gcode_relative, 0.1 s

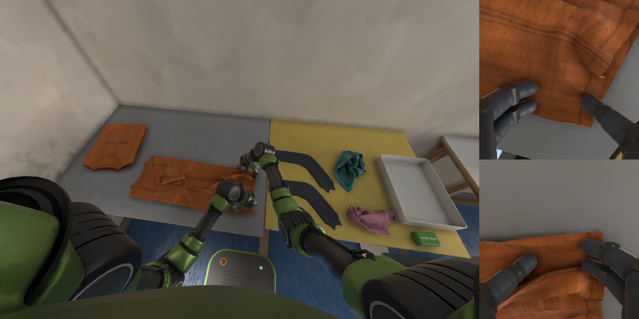R 573 28 21, 0 -3 -100, -9 -100 3, 48, tips 0 -33 146, 12 32 147, -12 32 146. L 374 29 20, 0 3 -100, 27 -96 -3, 47, tips 0 33 145, 12 -31 147, -12 -32 147. Base. Head 8 56. Camera 102 10 854, 55 8 -83, 14 -99 0

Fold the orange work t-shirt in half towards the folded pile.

T1 G91 G1 X3.8 Y0.9 Z1.0 A0.0 B0.0 C0.6 S49.5
T2 G91 G1 X0.0 Y0.0 Z0.0 A0.0 B0.0 C0.0 S49.2
T2 M100 (thumb) 0.0 1.8 -0.5
T2 M100 (middle) 0.0 -0.4 -1.0
